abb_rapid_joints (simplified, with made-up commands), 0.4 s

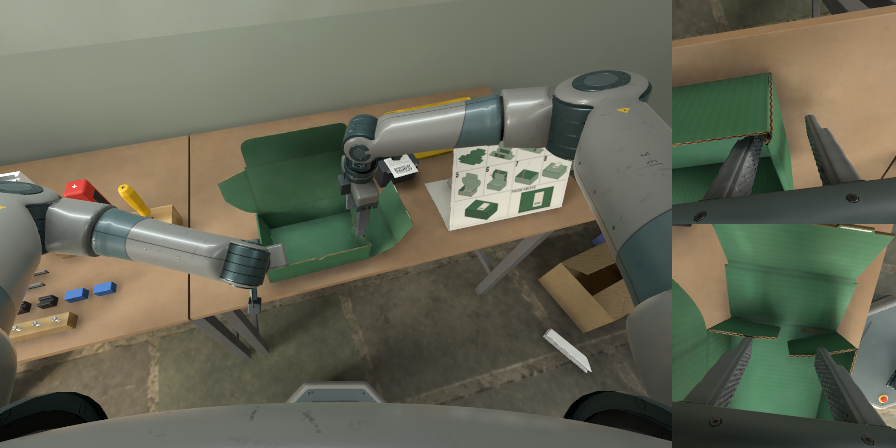R joints 82 19 -108 94 80 -69 -27, 579 -51 88, 1 0 -100, -97 -25 -1, 74. L joints 62 37 -110 127 21 -89 117, 487 185 38, 49 12 -86, -25 97 -1, 51. Torso joints 805. Base. Head 0 56. Camera 123 1 738, 56 0 -83, 0 -100 0
T_ROB_R: MoveAbsJ [81.6,19.3,-108.4,94.2,79.6,-69.4,-26.6], v10, fine, tool0;
T_ROB_R: g_MoveTo 74.1;
T_ROB_L: MoveAbsJ [62.2,37.5,-110.2,126.6,21.0,-88.8,117.0], v10, fine, tool0;
T_ROB_L: g_MoveTo 50.6;
Set_torso [804.9];
Set_base [0.0,0.0,0.0];
Set_head [-0.1,56.1];

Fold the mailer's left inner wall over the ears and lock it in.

T_ROB_R: MoveAbsJ [80.9,19.2,-108.7,93.3,79.5,-69.0,-27.4], v20, fine, tool0;
T_ROB_R: g_MoveTo 75.7;
T_ROB_L: MoveAbsJ [62.4,37.6,-110.1,126.4,21.9,-88.7,116.6], v10, fine, tool0;
T_ROB_L: g_MoveTo 16.8;
Set_torso [804.0];
Set_head [-0.1,56.0];
